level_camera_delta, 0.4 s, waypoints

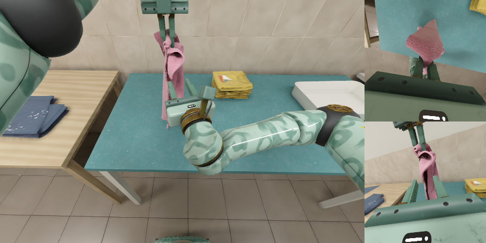R -8 235 342, -28 -8 96, 96 -2 27, 39. L -40 160 445, 1 100 1, 100 -1 1, 11. Base. Head 0 49. Camera 565, 0 75 66, 100 0 0

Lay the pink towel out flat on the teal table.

R491499498503503504500 L500500500500500500494 B500500500 E500500
